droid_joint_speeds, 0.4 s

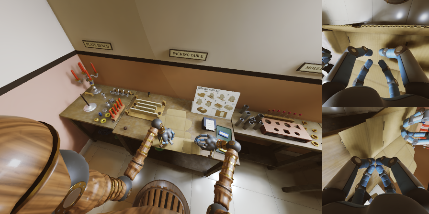R joints -15 -1 35 94 50 -92 -53, 578 -196 838, 26 71 -65, 71 32 63, 10, tips 0 -15 179, 15 0 179, 0 15 179, -15 0 179. L joints -8 -2 -3 103 21 -93 -30, 532 44 821, 6 -37 -93, -71 64 -30, 33, tips 0 27 177, 24 0 177, 0 -25 177, -27 0 177. Torso joints 512. Base. Camera 111 18 1754, 64 16 -75, 24 -97 0

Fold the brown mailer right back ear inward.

[0.08, 0.38, 0.02, -0.55, -0.08, 0.07, -0.11, 0.95, 0.000, 0.000, 0.000, 0.000, 0.000, 0.000, 0.000, 0.000, 0.000, 0.000, 0.000, 0.000, -0.02, 0.01, -0.03, -0.14, -0.01, 0.14, 0.00, 0.80, 0.000, 0.000, 0.000, 0.000, 0.000, 0.000, 0.000, 0.000, 0.000, 0.001, 0.000, -0.002, 0.000, 0.000, 0.000, 0.000]
